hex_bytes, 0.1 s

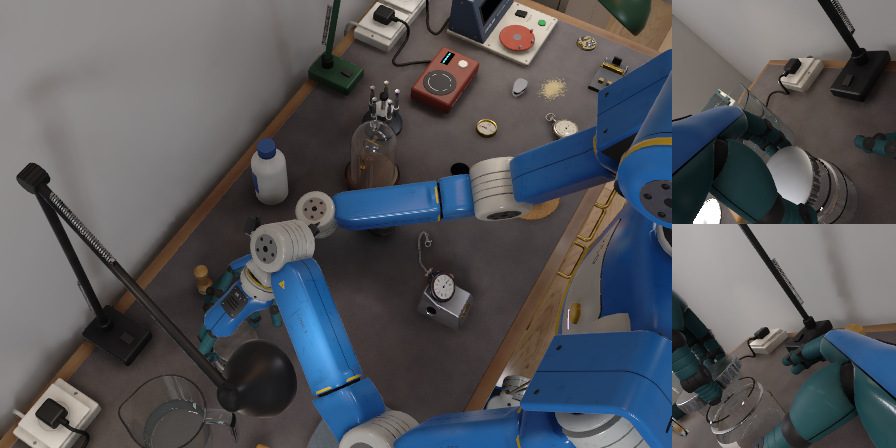R -168 1249 594, -11 31 -94, -99 0 12, 96, tips 15 -12 123, 24 106 124, 6 106 126. L -174 1197 536, 0 100 0, 78 -1 63, 65, tips 14 -9 125, 24 -88 126, 7 -90 125. Camera 1309, -1 85 53, 100 1 0

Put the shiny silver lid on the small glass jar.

800800800800800800000800800800800800800800800800800800800800800800799800800800800800800800800800
